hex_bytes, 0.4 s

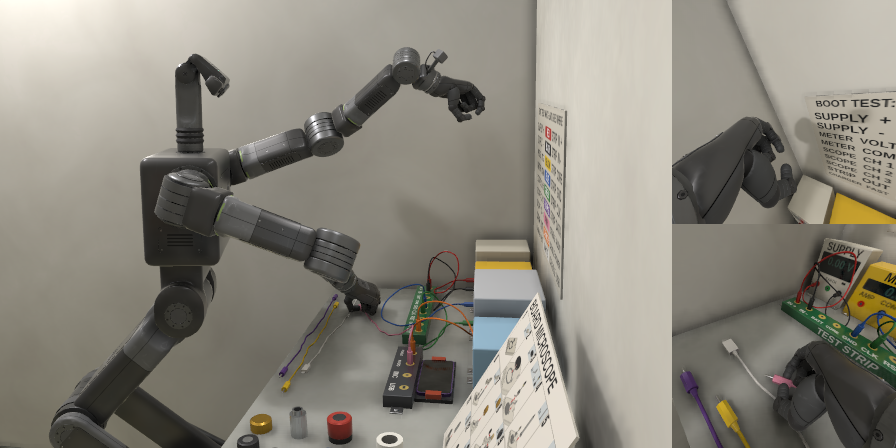R 39 595 1610, -12 90 42, 97 2 24, 0, tips 18 36 105, 19 58 106, 7 43 70, -10 40 62, -21 39 56. L 348 81 1574, 43 90 -12, -78 30 -54, 9, tips 17 -30 107, 18 -64 108, 7 -44 74, -10 -40 66, -21 -39 59. Base. Camera 1339, -1 21 98, 100 5 0

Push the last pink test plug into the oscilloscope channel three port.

84581576E8017F27FFFFF80B8128008008008008018017DE8038097C87FC80E7D87FE7FE7FF800800800E93800800800800800800800800800800800800800800800800800800
